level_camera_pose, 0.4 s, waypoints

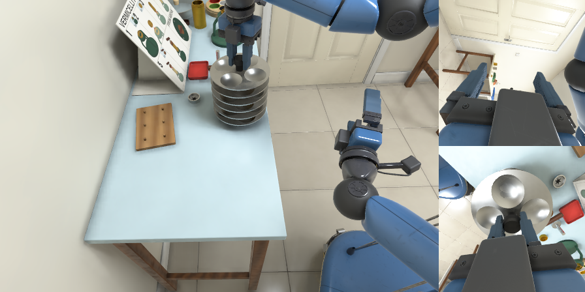R 28 427 620, 0 100 0, -87 0 50, 32. L 296 442 426, 34 -4 94, 1 -100 -4, 94. Base. Camera 1442, -5 79 61, 100 6 0
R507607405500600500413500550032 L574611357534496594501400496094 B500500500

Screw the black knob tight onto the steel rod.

R507607405500600500483500599000
